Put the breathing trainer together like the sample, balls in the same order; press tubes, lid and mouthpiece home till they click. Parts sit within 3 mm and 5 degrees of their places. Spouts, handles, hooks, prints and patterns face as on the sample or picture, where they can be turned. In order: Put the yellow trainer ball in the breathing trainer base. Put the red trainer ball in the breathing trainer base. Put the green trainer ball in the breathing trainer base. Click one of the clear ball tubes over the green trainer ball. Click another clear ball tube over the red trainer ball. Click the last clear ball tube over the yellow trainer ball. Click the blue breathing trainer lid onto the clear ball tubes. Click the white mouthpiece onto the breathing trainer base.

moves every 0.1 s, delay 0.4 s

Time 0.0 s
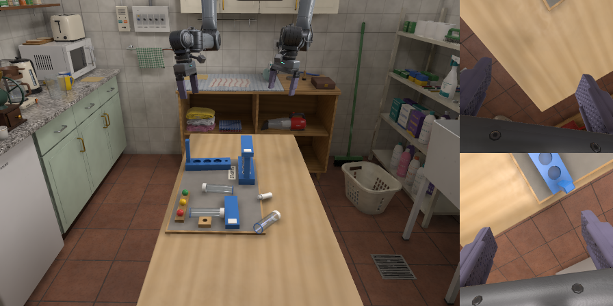C527 R460595571512599491465496406094e476552662 L553591575488599500429492570094e586551660

hold
B502499500
B506495498
B513490496
B520486495
B526482494
B531477492
B536473491
B541470490
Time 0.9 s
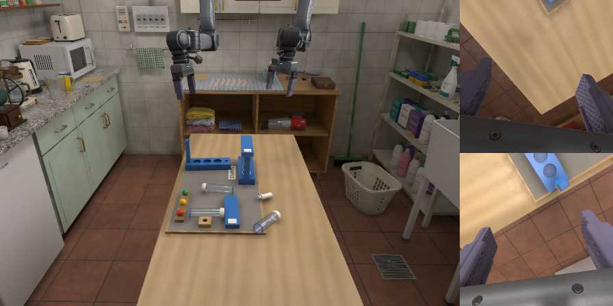C527 R456595568512599491465496407094e474552659 L550591571488599500429491570094e583551657

B545468489
B549465488
B552462487
B553461486
B554460486
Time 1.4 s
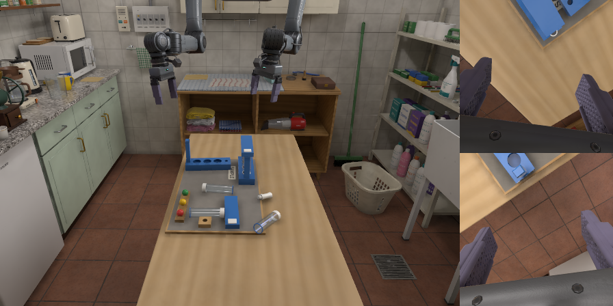C527 R437595551512599491461496408094e459552643 L531591551488599500432492573094e569551637

B555460486
B556460486
B555460486
B553461486
B550463487
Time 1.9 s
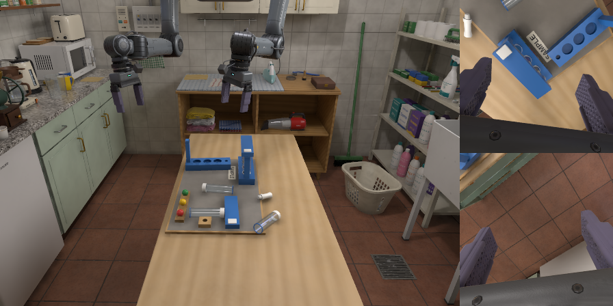C527 R408595528511599490457496410094e435552618 L501591522488599501436492576094e544551607

B547465488
B544468489
B539472490
B534475491
B529479493
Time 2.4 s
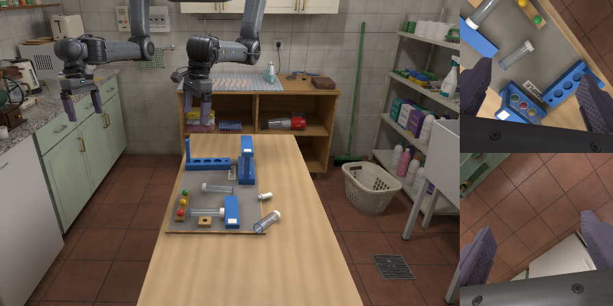C527 R377595505511599490452496412094e409552594 L470591495488599501440492579094e517551577

B524483494
B518487496
B511492497
B505497499
hold
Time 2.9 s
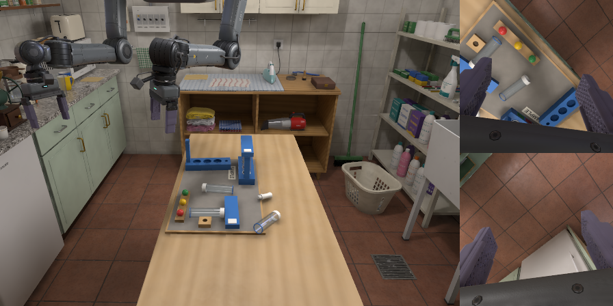C527 R355595490511599489449496414094e387552576 L447591477488599502443492582094e495551554

hold
hold
hold
hold
R500504500e500504500 L500504500e500504500
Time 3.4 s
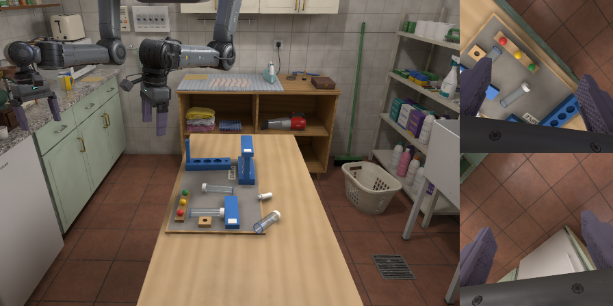C527 R352595488511599489448496414094e385552574 L444591474488599502443492582094e492551551

R500511500e500511500 L500511500e500511500
R500518500e500518500 L500518500e500518500
R500523500e501521500 L500523500e500521501
R500526500e502521500 L500526500e499521501
R500523500e501520500 L500523500e500520501
R500520500e500520500 L500519500e500520500
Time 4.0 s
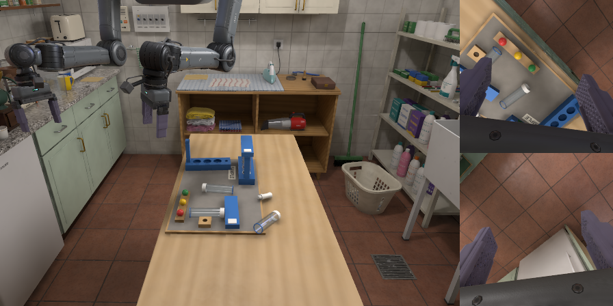C527 R352597488510599489448496414094e385554574 L444594474488599502443492582094e492553552

R500516500e499520500 L500516500e501520499
R500511500e497518500 L500511500e501518498
L500504500
hold
hold
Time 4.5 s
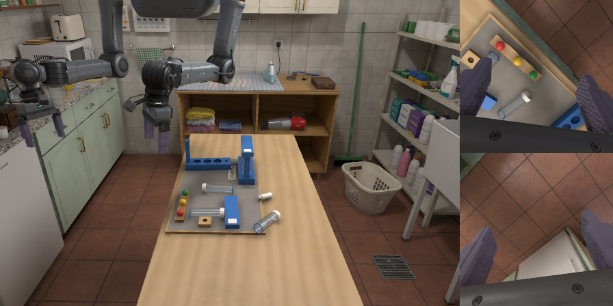C527 R352610488510599489448496414094e385566574 L444606474488599502443492582094e492565552

hold
hold
L501503501499509500500
L502505501498520500500
L502508502496532501500
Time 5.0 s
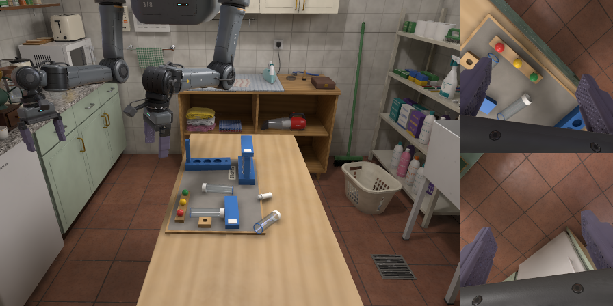C527 R352613488510599489448496414094e384570574 L444609474488599502443492582094e492569551

L503510502495540501500
L504511503495543501500
L503510502495543501500
L503510503494543501500
L504510502493544501500
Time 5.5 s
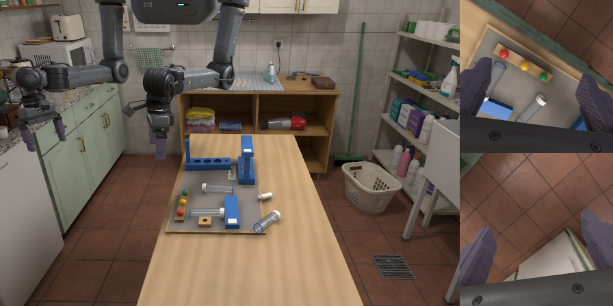C527 R352613488510599489448496414094e384570574 L445611475488599502470494595094e491570553

L505510502493543501500
L505511502492543501500
L504511502491543500500
L504510501491542500500
L505510501490542500500
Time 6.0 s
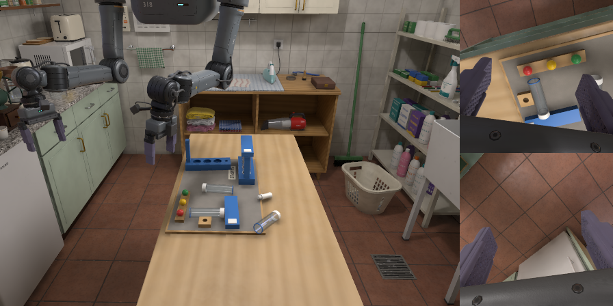C527 R352613488510599489448496414094e384570574 L447617476488599501551505586094e490570558

L504511501489542499500
L504511501489542498500
L504510501489542497500e523501493
L504510501488541497500e531501488
L505511501488541496500
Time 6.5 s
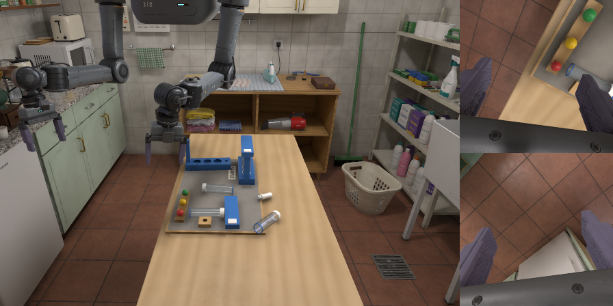C527 R352613488510599489448496414094e384570574 L449623477486599494597515518094e493571561

L505511501488541495500
L504511501487541495500
L504511501487540494500
L505511501486540493500
L504510501486540492500
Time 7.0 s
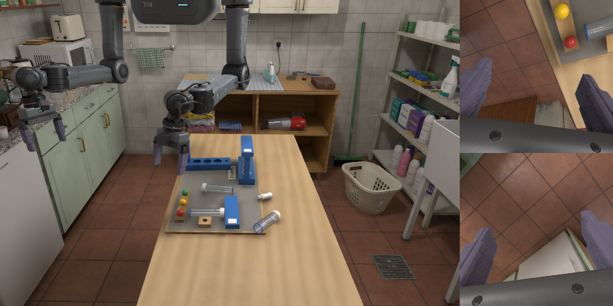C527 R352613488510599489448496414094e384570574 L452630478483597483574501433094e514571554

L505511501486539491500
L504511501486539490500
L504511501485539489500
L504511501485539488500
L505512502485539487460
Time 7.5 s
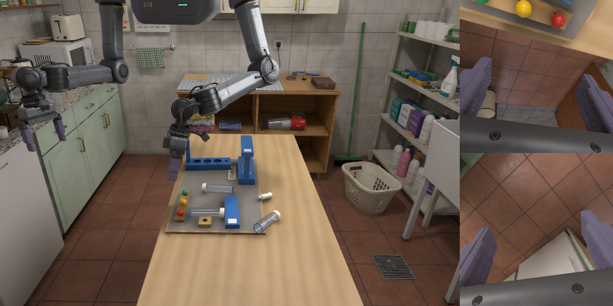C527 R352613488510599489448496414094e384570574 L454636478480594473503473404094e537562540

L505512502485539486460
L505511502486538485460
L505511502486538484500
L504512503486538484460
L504512503487538483473
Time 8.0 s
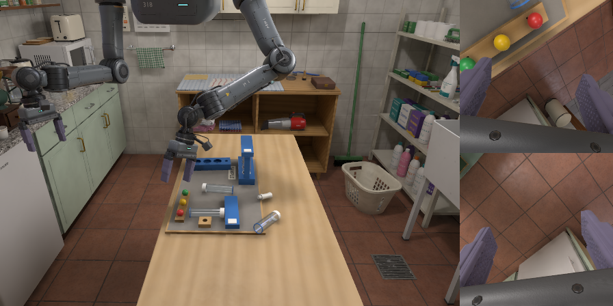C527 R352613488510599489448496414094e384570574 L457642479477590464437458435094e544554531

L504512502488537482500
L503510502490532485500
L502508502492525488500
L501506502495517491500
L501503501497511495500
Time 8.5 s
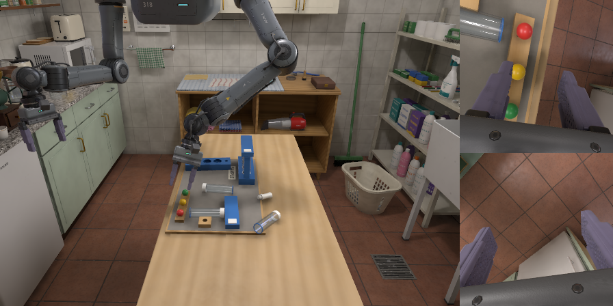C527 R352613488510599489448496414094e384570574 L460648480475587458403476507045e544547521

L501502501
L501501500500501499500
hold
R500500500
L500501500
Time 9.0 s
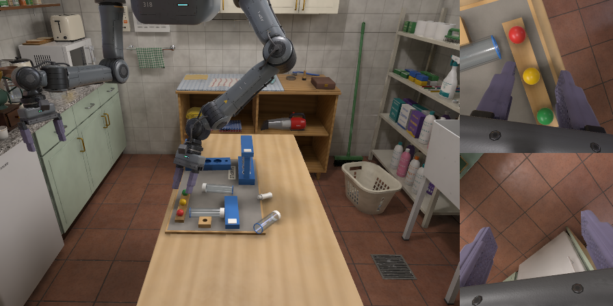C527 R352613488510599489448496414094e384570574 L460652481474587457413499550046e541544516

L499506499
L498513497
L497519496
L498521495499500500500
L498517497
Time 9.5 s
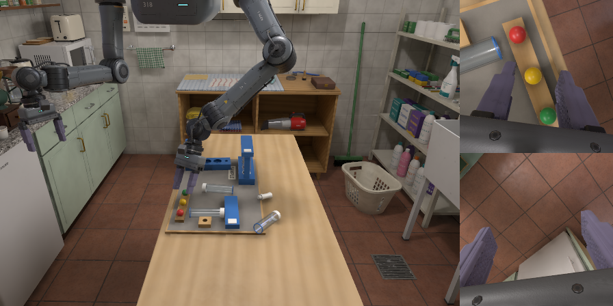C527 R352613488510599489448496414094e384570574 L461653481475587457414500550046e541544516

L499511499
L500504498
hold
hold
L499500500500500500473
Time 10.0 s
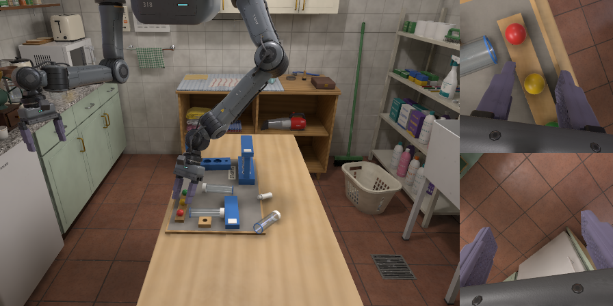C527 R352613488510599489448496414094e384570574 L460662479475586457414500551046e535549517

hold
L500500500
hold
hold
hold
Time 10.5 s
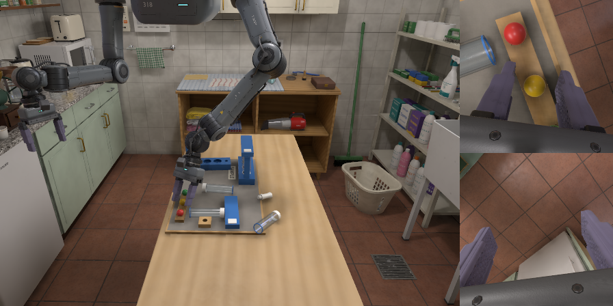C527 R352613488510599489448496414094e384570574 L459663479475586457414500551046e534549517

hold
hold
hold
hold
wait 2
L501490503500501500500
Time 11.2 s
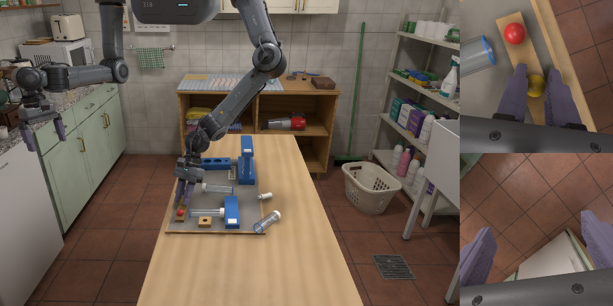C527 R352613488510599489448496414094e384570574 L460663479475586457414500551022e534549517

L503479509500502500500
L509474521500504500500
L513476535500507500500
L515483544500507500500
L516490547500506500500
L517497549500505500500
L518501549500504500500
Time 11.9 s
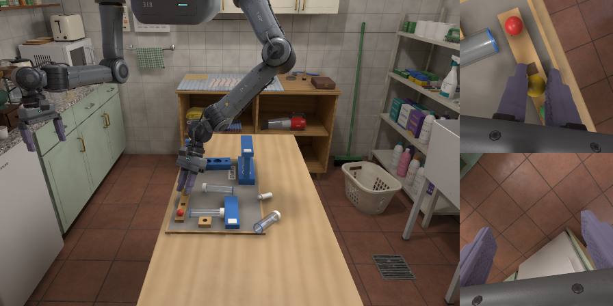C527 R352613488511599489448496414094e384570574 L463653488472586458417500556022e544544517

L518503548500503500500
L518504548500502500500
L518505548500502500500
L518505548500502500500e504507516
L518504547e506508522
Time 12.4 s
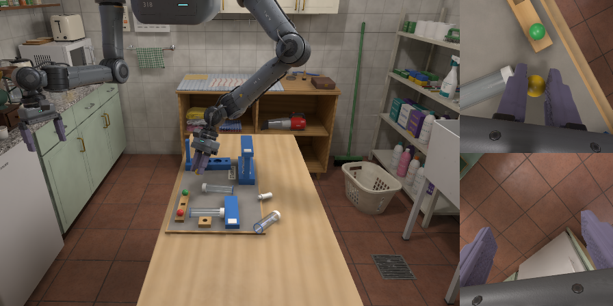C527 R352613488511599489448496414094e384570574 L471650512469587461422500563022e553542523

L517504545500501500500e509509528
L516504540500502500500
L512502531
L507501521
L505501514e503503511
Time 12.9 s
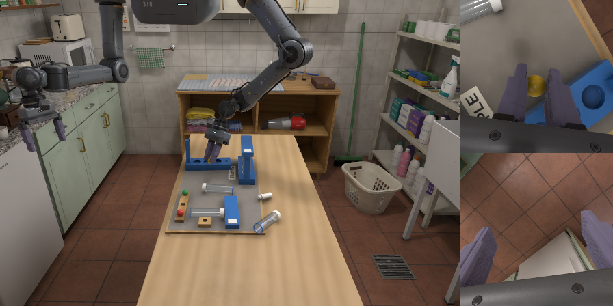C527 R352613488511599489448496414094e385570574 L482653541468587463424500566022e559546537

L503501506e503501508
hold
hold
hold
L499506501
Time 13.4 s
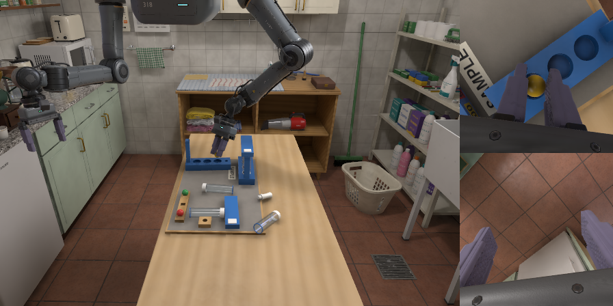C527 R352613488510599489448496414094e384570574 L487654552467587463425500566022e560548543

L498511501
L498511501
L500510500
L501507500
L500504500500501500510
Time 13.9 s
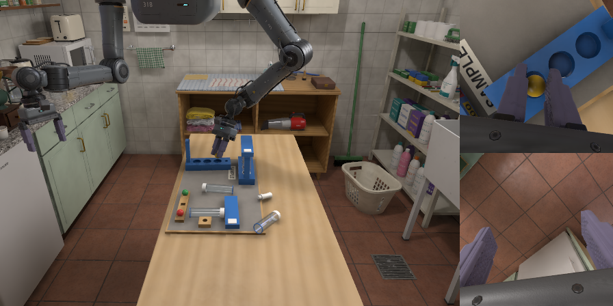C527 R352613488510599489448496414094e384570574 L486656552467587463425500567022e560549544

L500502500
L500501500500500500500
L500500500
hold
hold
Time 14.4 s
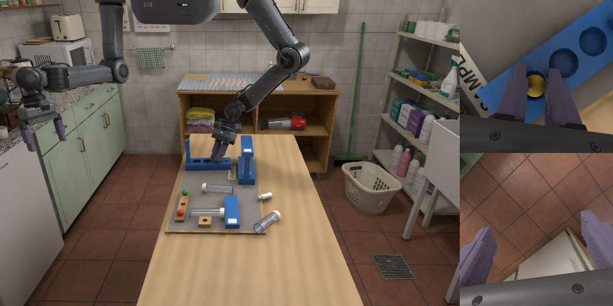C527 R352613488510599489448496414094e384570574 L486660553467587463426500567022e557551545

hold
hold
L501489499
L501477495500501500500
L499470482500503500500
L494469468500503500500
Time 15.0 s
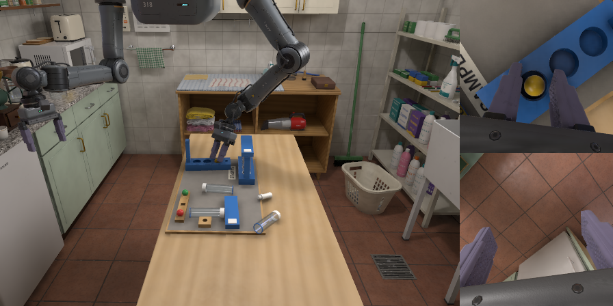C527 R352613488510599489448496414094e384570574 L486660553467587463426500567032e557551545

L489477457500503500500
L486488452e502482475
L484496449
L484502449
L485505450500501500500
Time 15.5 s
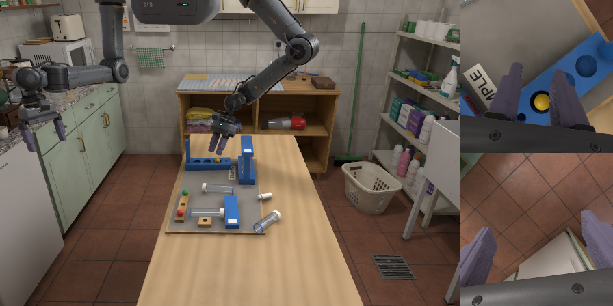C527 R352613488511599489448496414094e385570574 L485646542465587464428500570032e564543539

L485505450500501500513
L484506450
L483507450
L483507450e479501480
L484506450e477501479
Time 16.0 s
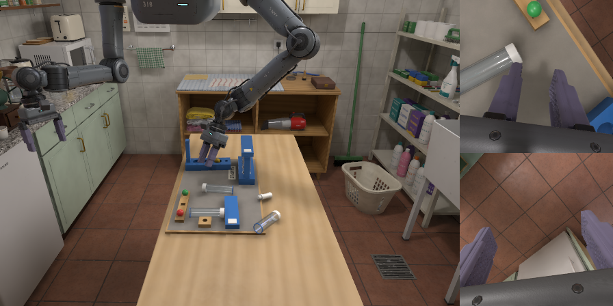C527 R352613488510599489448496414094e385570574 L476646514465587464430500571032e562537527

L484506450
L485506452
L487504459
L490503468
L493502478
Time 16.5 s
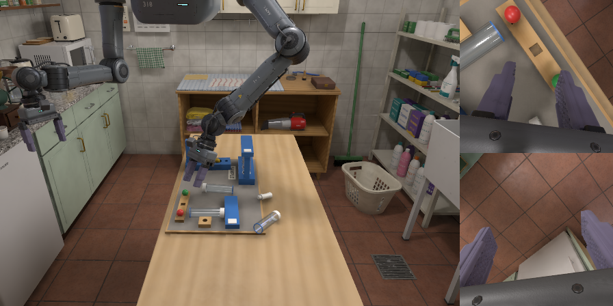C527 R352613488510599489448496414094e385570574 L467650486465587465430500571045e551538517

L495501486
L498501493
hold
hold
hold
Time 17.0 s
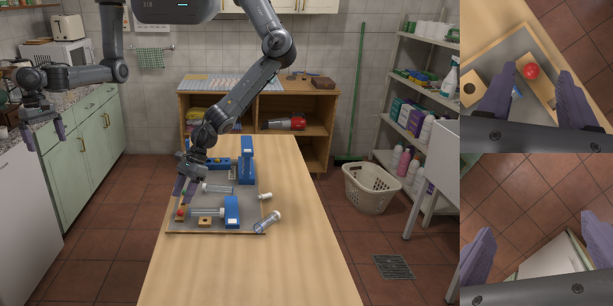C527 R352613488510599489448496414094e385570574 L461652467465587465430500571045e540539510

hold
hold
L501500501
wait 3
L498508498
L497517497500501500500
L496522497
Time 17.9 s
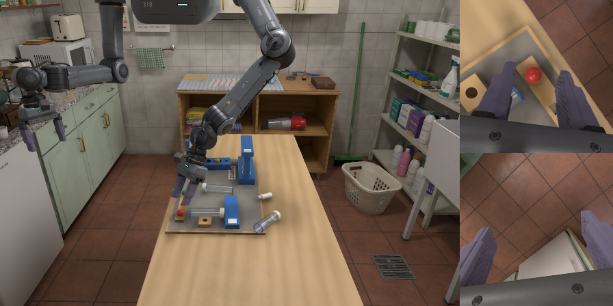C527 R352613488510599489448496414094e385570574 L461652466465587465430500571045e539540510

L496522496
L496516497500500501500
L498510498
L500505499
hold
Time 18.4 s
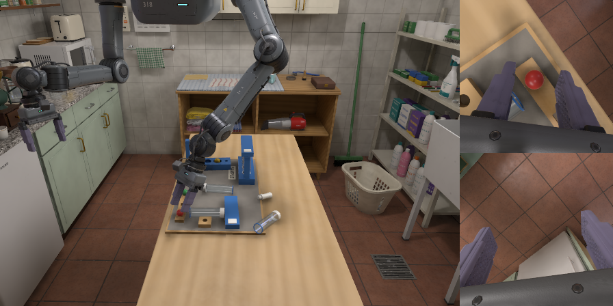C527 R352613488510599489448496414094e384570574 L460660465464587465430500572045e534543510

hold
L501500499500500500473
hold
hold
hold
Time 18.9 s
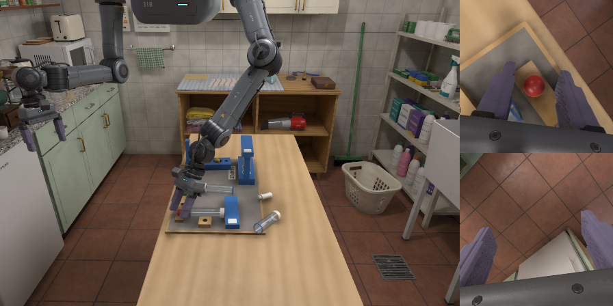C527 R352613488510599489448496414094e385570574 L459664464464586465430500572045e529546511

hold
hold
L500500500
hold
hold
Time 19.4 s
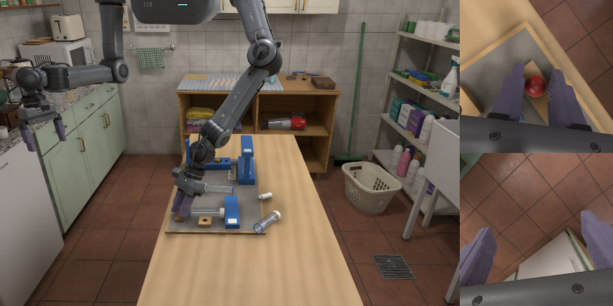C527 R352613488510599489448496414094e385570574 L459664464464586465430499572023e529546511

hold
L500489503
L501479509500501500500
L505475522500504499500
L507476537500506499500
L508482546500506500500
L508489549500505501500
L509496550500504501500
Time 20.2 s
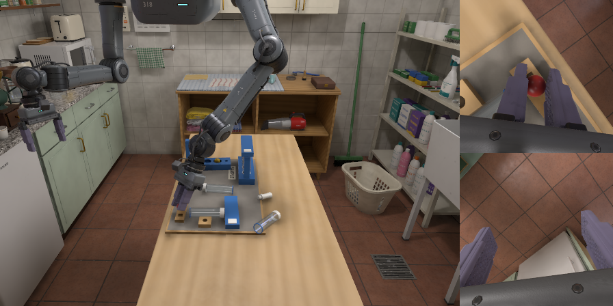C527 R352613488511599489448496414094e385570574 L459657467463586465431500573022e533543511

L510500551500504500500
L509502551
L509504550500502500500e510504513
L510504550500502500500
L510503549500502500500
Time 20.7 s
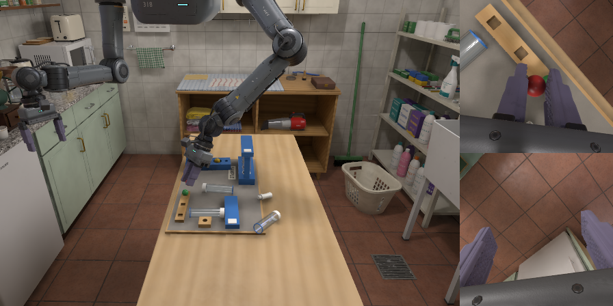C527 R352613488511599489448496414094e385570574 L465650496460586469439500579022e551539517

L510504551
L509504551500501500500
L509504550500502500500
L509503548500502500500
L508502541
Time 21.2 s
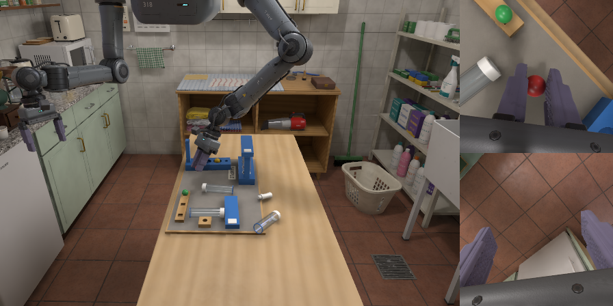C527 R352613488511599489448496414094e384570574 L470652521460587471442500581022e555541524

L506502532500501500500e498508511
L504502522500502500500
L502501514
hold
L500500502
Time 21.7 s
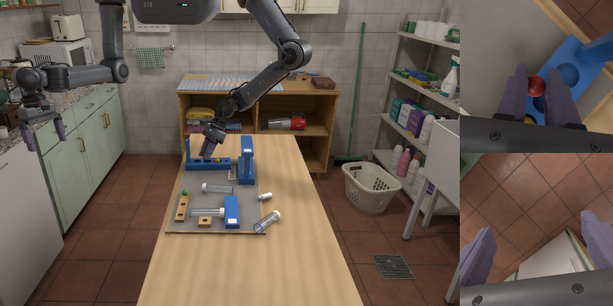C527 R352613488511599489448496414094e384570574 L474653547459587472444500583022e557547535

hold
hold
L499506500
L499511500
L499512500
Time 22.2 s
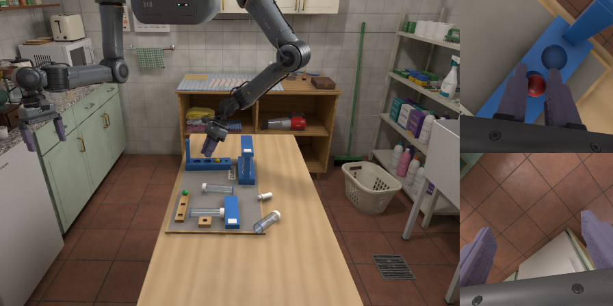C527 R352613488510599489448496414094e384570574 L475654552458587472445500584022e556549537

L500510500
L500507500
L500504500500500500510
L500502500
hold
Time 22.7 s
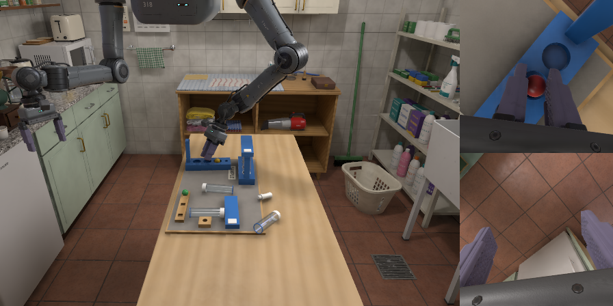C527 R352613488510599489448496414094e384570574 L475658552458587472445500584022e554550538

hold
hold
hold
hold
hold
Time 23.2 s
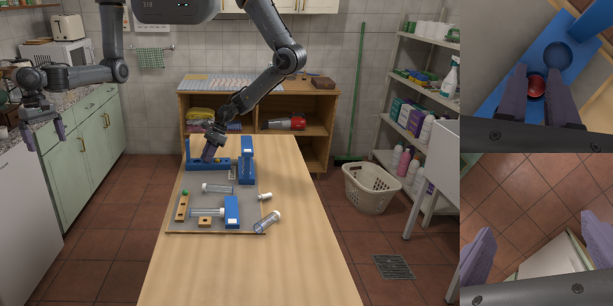C527 R352613488510599489448496414094e384570574 L475660552458587472445500584026e553551538

L502489498500499500500
L503477493500496500500
L501472478500492500500
L496473462500488500500
L491483451500487500500
L487494449500489500513e494494482
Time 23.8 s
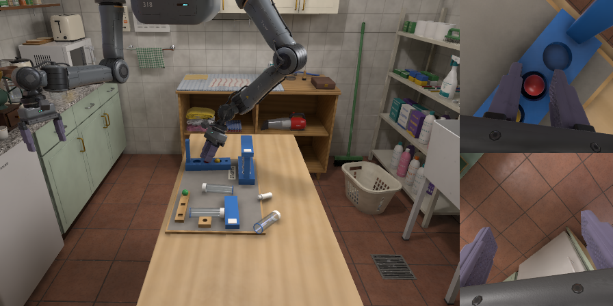C527 R352613488510599489448496414094e384570574 L475658552458587472445500583032e554550538

L485502448500490500500
L484506447500490500500
L484508449501490500500
L485507450500490500500
L487506457500491500500
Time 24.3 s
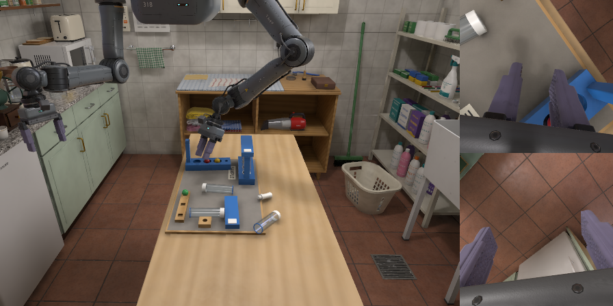C527 R352613488510599489448496414094e385570574 L472647532465587465429500570032e558544531

L489505467500492500500
L492504477500494500500
L495503486500497500500
L498501494
L500500498
